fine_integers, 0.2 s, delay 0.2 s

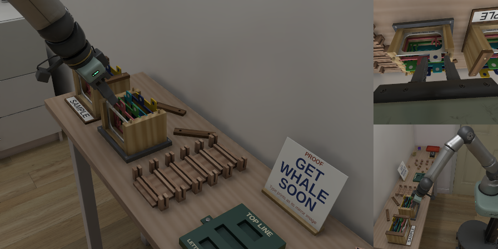R 581 258 126, 44 -2 -90, 0 100 -2, 33. Camera 253 -512 612, 49 66 -57, 82 -58 2
58136,25763,12627,-18,26864,-333,3252

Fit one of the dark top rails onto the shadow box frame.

61783,23499,15699,2031,27382,-677,3552
